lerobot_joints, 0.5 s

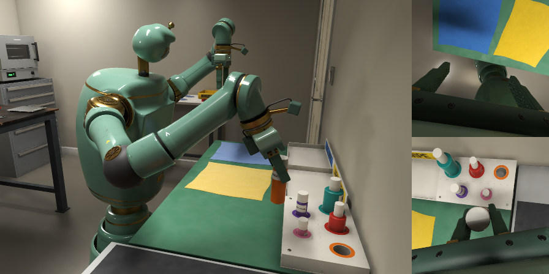R joints 84 53 -42 92 112 -118 51, 612 -342 1044, 44 15 -88, 32 -95 0, 32. L joints 144 52 -85 117 -103 142 -161, 347 221 1174, 0 0 -100, 0 -100 0, 110. Torso joints 242. Base. Camera 616 -1005 1316, -25 93 -28, 96 27 1
{"right_j1.pos": 83.8, "right_j2.pos": 52.5, "right_j3.pos": -41.9, "right_j4.pos": 92.3, "right_j5.pos": 112.3, "right_j6.pos": -118.0, "right_j7.pos": 50.6, "right_grip.pos": 29, "left_j1.pos": 144.0, "left_j2.pos": 51.8, "left_j3.pos": -84.7, "left_j4.pos": 116.8, "left_j5.pos": -103.0, "left_j6.pos": 142.1, "left_j7.pos": -161.3, "left_grip.pos": 100, "t1.pos": 241.7, "forward.pos": 0.0, "left.pos": 0.0, "turn_left.pos": 0.0}

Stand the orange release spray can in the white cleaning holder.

{"right_j1.pos": 92.5, "right_j2.pos": 34.4, "right_j3.pos": -43.7, "right_j4.pos": 55.7, "right_j5.pos": 89.8, "right_j6.pos": -108.5, "right_j7.pos": 38.8, "right_grip.pos": 22, "left_j1.pos": 144.0, "left_j2.pos": 51.9, "left_j3.pos": -84.7, "left_j4.pos": 116.8, "left_j5.pos": -103.0, "left_j6.pos": 142.1, "left_j7.pos": -161.4, "left_grip.pos": 100, "t1.pos": 241.6, "forward.pos": 0.0, "left.pos": 0.1, "turn_left.pos": 0.0}
